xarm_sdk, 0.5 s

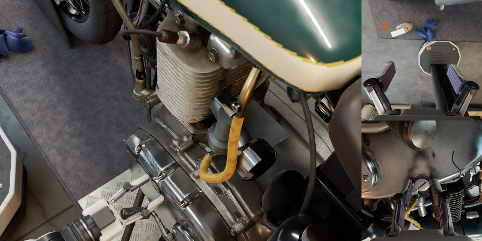R 424 -618 824, 100 0 0, 0 99 14, 38. L 426 248 988, 0 0 -100, 0 -100 0, 96. Camera 212 -889 1719, 35 35 -87, 80 -60 8
right.set_servo_cartesian([424.0, -617.9, 823.7, 90.1, 81.7, 90.2])
right.set_gripper_position(335)
left.set_servo_cartesian([425.6, 248.3, 987.8, -179.9, 0.1, 0.0])
left.set_gripper_position(850)

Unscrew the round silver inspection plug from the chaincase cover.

right.set_servo_cartesian([425.0, -618.8, 824.7, 89.8, 28.6, 90.0])
left.set_servo_cartesian([425.7, 248.4, 987.8, -180.0, 0.1, 0.0])
